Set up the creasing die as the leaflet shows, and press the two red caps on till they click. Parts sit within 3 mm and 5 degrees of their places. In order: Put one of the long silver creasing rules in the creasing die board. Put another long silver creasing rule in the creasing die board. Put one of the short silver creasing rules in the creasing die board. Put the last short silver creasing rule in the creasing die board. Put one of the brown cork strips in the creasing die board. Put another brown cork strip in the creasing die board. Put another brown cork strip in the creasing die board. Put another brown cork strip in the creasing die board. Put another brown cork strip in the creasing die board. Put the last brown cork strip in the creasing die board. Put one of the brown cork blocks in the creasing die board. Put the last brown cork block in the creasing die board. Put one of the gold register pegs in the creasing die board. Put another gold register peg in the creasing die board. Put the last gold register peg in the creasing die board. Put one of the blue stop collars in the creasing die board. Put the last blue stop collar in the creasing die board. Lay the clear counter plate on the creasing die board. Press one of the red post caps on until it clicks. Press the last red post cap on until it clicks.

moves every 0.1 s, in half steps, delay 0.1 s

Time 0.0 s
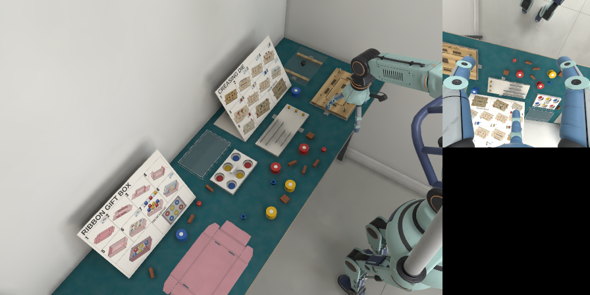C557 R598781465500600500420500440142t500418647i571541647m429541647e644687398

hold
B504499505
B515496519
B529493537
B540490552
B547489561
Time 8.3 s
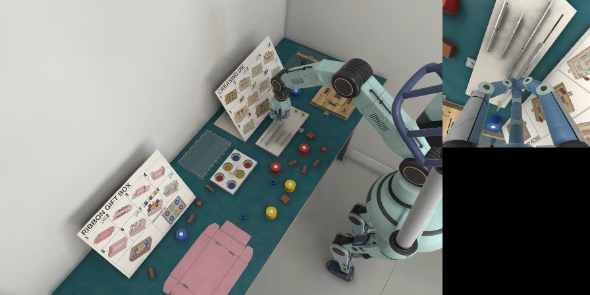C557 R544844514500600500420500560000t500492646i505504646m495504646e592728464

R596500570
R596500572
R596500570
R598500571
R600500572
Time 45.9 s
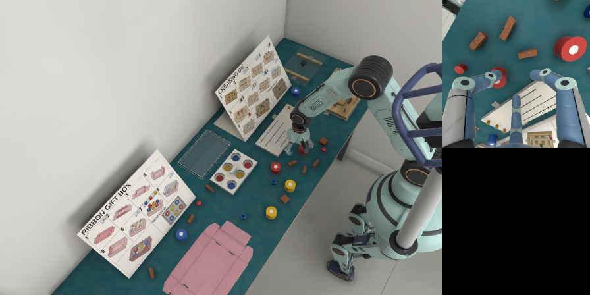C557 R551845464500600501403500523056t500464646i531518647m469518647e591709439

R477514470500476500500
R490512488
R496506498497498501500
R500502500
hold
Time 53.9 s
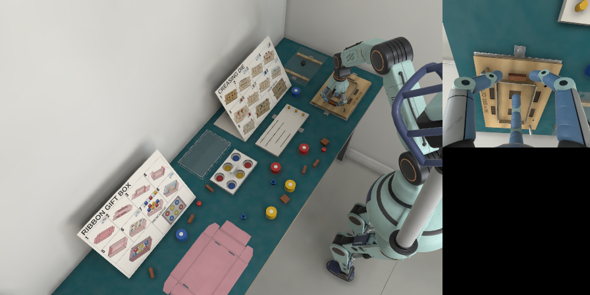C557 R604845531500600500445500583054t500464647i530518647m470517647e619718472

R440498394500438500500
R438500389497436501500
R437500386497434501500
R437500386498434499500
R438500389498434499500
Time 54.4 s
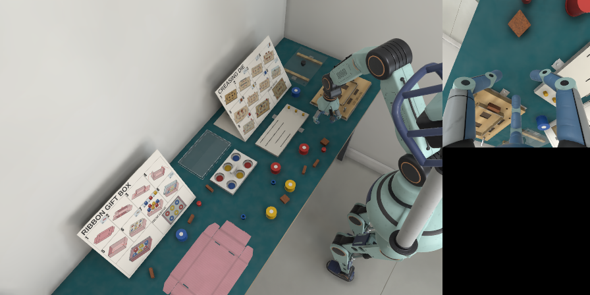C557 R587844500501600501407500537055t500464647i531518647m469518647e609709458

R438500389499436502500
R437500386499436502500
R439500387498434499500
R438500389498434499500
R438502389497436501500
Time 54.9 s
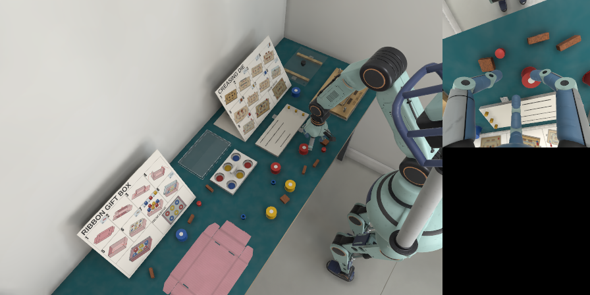C557 R570844470501600501403501476055t500464647i531518647m469518647e600704443

R442504395497440501500
R449508411497450501500
R465514437499464502500
R480516465499480502500
R492512485497490501500
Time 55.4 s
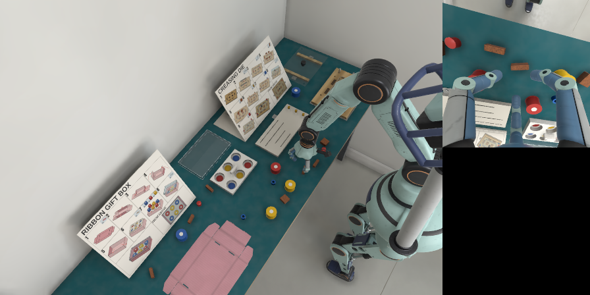C557 R559847449500600501420500439055t500464647i531518647m469518647e593705433

hold
hold
R500500500500502500500
hold
hold
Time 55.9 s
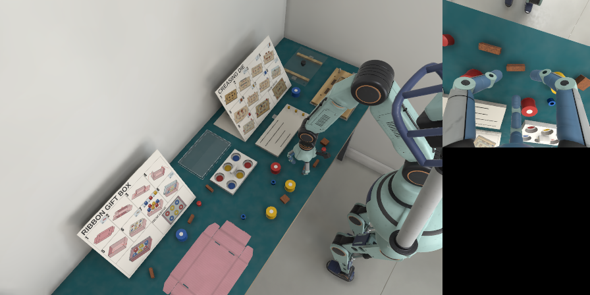C557 R559848449500600500421500438055t500464647i531518647m469518647e592706433

R499502502
R499506502
R499520502
R498534499500498500500
R498542499
R500538500t500506500i495497500m505497500
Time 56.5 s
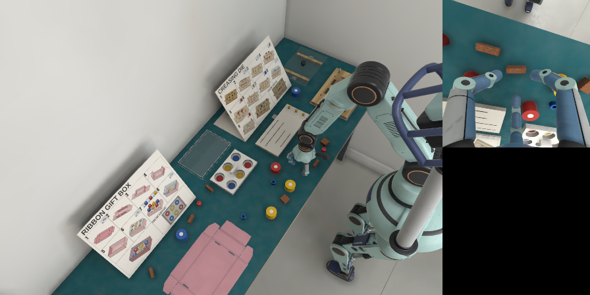C557 R559853449500600500422500438055t500464647i531518647m469518647e588710436

R502524501t500512500i489494500m511494500
R500512500t500507500i495497500m505497500
Rt500503498i495497498m505498498
Rt500505497i492494496m505497497
R500502500i493494496
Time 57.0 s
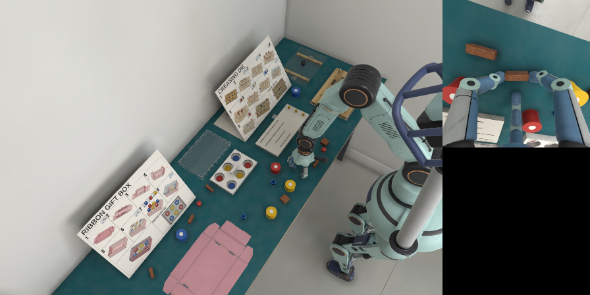C557 R559857449500600500422500438042t500470646i525516647m477513646e586713437

Rt500508498i493493497m505497498
Ri494492498
Ri495492498
Rt500506498
R500498500
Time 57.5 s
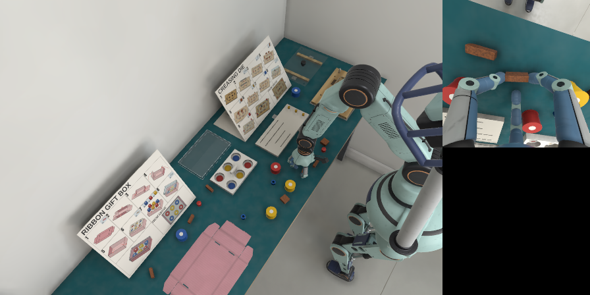C557 R559858449500600500422500438036t500471646i524517646m483510643e586713437

R500494500
R504478502i494490497
R507460508500502500500
R518444525
R532438546500504500500
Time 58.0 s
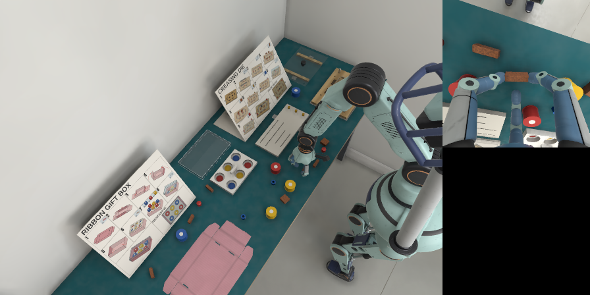C557 R560851450500600500421500438036t500471646i524516646m483510643e592707436

R549450570500506500500
R562468589500508500500
R569486597501508498500
R572496600501508498500
R572500600501508498500
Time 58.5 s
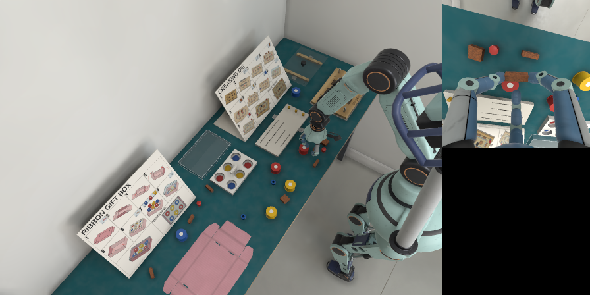C557 R575842472499600500418499443036t500471646i525516646m483510643e605702444

R573500603501508498500
R573502603501508498500i495490497
R573502603501508498500
R574502601503508499500
R574502601503508499500
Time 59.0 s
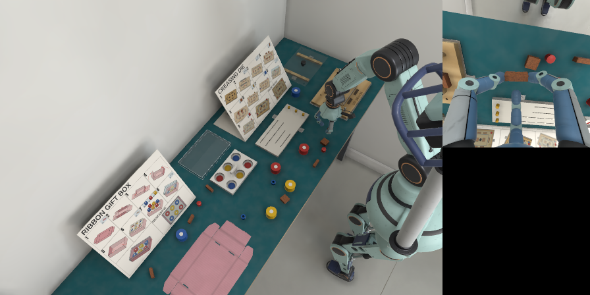C557 R595842499499600499414499450036t500471646i525515646m483510643e615706458

R572500600501508498500
R572500600501508498500
R572502600501508498500
R572504600503508499500
R564516589503508499500
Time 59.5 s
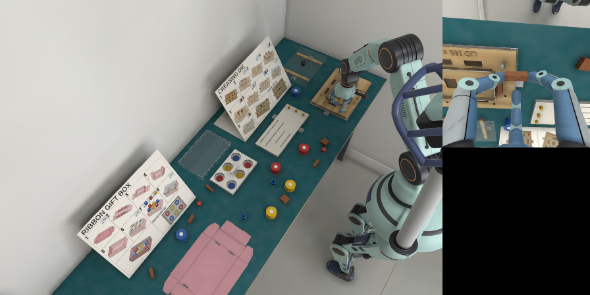C557 R615842527499600499410499457036t500470646i525515646m483510643e626715472

R553526575501506498500
R537532551501504498500
R519532528
R507522513
R503510504
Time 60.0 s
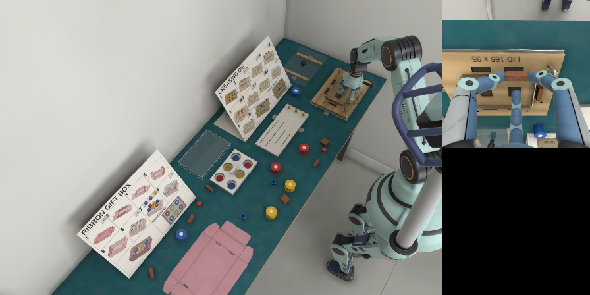C557 R625849542500600499408500460037t500470646i525515646m483510643e630725481

hold
hold
R498500499
hold
hold
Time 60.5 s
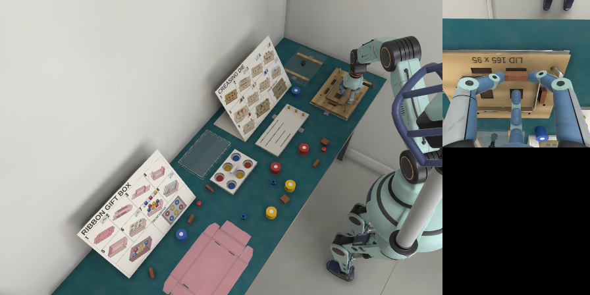C557 R625850542500600500408500460037t500470646i525515646m483510643e630725481

R500504500
R499506502
R499508502
R498508499
R498508499
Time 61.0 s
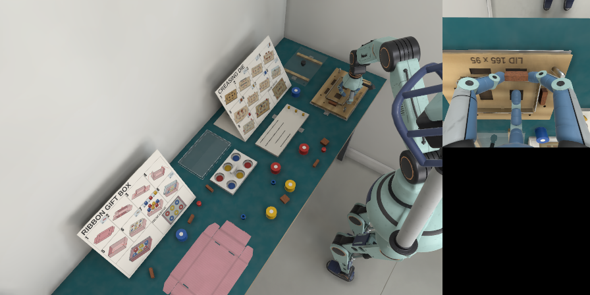C557 R625851542500600500408500460037t500470646i525515646m483510643e630726481

R500510500
R500512500
R500512500
R500510500
R500508500
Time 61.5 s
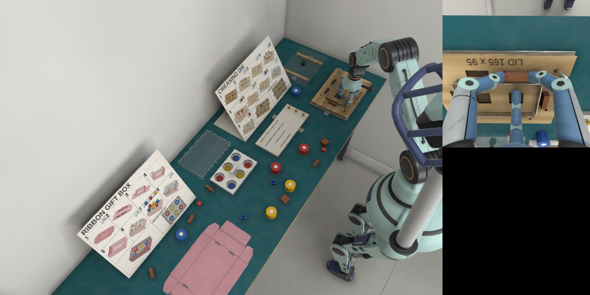C557 R625854542500600500408500460037t500470646i525515646m483510643e629728483

hold
hold
Rt500504499i497496499
R500500500t500499500i500500501
Rt500498500i502501500m498501500
Rt500496500i504502500m496502500
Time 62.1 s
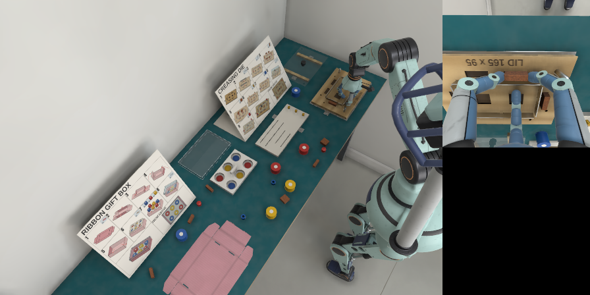C557 R625854542500600500408500460038t500468646i526515646m483510643e629728483

hold
hold
hold
Ri502501500
R500498500i502501500
R500494500
